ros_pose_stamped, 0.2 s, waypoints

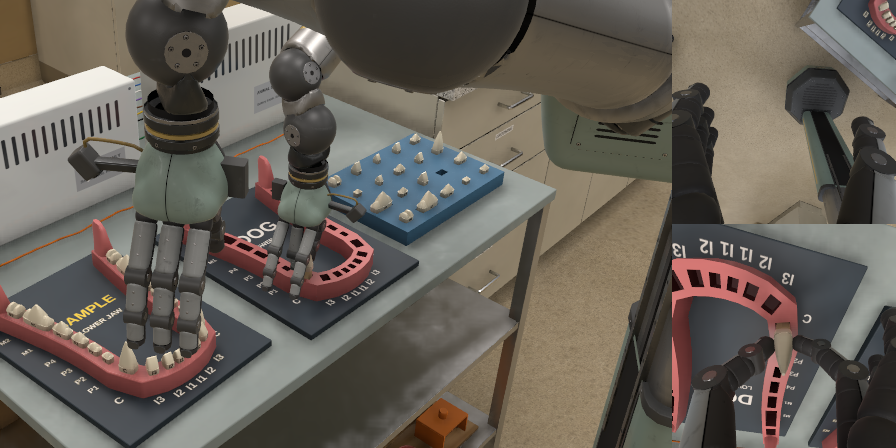R 420 -202 77, 0 -1 -100, 22 98 -1, 14, tips 0 -17 145, 23 89 139, 0 15 146, -23 89 139. L 425 318 402, 0 0 -100, 0 -100 0, 126, tips 0 76 145, 23 -74 147, 0 -74 147, -23 -74 147. Base. Camera 203 929 882, 13 -83 -54, -98 -18 5
right_pose: {position: {x: 0.4197, y: -0.2021, z: 0.0767}, orientation: {x: 0.108, y: 0.994, z: -0.007, w: 0.001}}
right_gripper: {position: 0.0141}
right_thumb: {thumb_x: 0.0000, thumb_y: -0.0170, thumb_z: 0.1446}
right_index: {index_x: 0.0230, index_y: 0.0891, index_z: 0.1389}
right_middle: {middle_x: 0.0000, middle_y: 0.0148, middle_z: 0.1460}
right_ring: {ring_x: -0.0230, ring_y: 0.0891, ring_z: 0.1389}
left_pose: {position: {x: 0.4248, y: 0.3179, z: 0.4024}, orientation: {x: 1.000, y: 0.000, z: -0.001, w: 0.000}}
left_gripper: {position: 0.1261}
left_thumb: {thumb_x: 0.0000, thumb_y: 0.0757, thumb_z: 0.1449}
left_index: {index_x: 0.0230, index_y: -0.0740, index_z: 0.1466}
left_middle: {middle_x: 0.0000, middle_y: -0.0740, middle_z: 0.1466}
left_ring: {ring_x: -0.0230, ring_y: -0.0740, ring_z: 0.1466}
base: {forward: 0.0000, left: 0.0000, turn_left: 0.000}

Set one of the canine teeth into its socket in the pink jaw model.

right_pose: {position: {x: 0.4201, y: -0.2023, z: 0.0712}, orientation: {x: 0.109, y: 0.994, z: -0.007, w: 0.001}}
right_gripper: {position: 0.0002}
right_thumb: {thumb_x: 0.0000, thumb_y: -0.0133, thumb_z: 0.1434}
right_index: {index_x: 0.0230, index_y: 0.0888, index_z: 0.1393}
right_middle: {middle_x: 0.0000, middle_y: 0.0099, middle_z: 0.1443}
right_ring: {ring_x: -0.0230, ring_y: 0.0888, ring_z: 0.1393}
left_pose: {position: {x: 0.4246, y: 0.3178, z: 0.4024}, orientation: {x: 1.000, y: 0.000, z: -0.001, w: 0.000}}
base: {forward: 0.0000, left: -0.0001, turn_left: 0.000}
